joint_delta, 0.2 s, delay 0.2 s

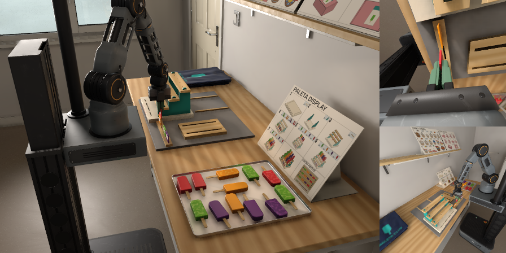R joints -48 28 128 0 25 138, 292 259 124, 0 0 -100, 100 1 0, 3. Torso joints 579. Base. Camera 67 -1210 775, 21 87 -45, 97 -25 -1

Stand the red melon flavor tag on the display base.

R407569378474579615497 B500500500
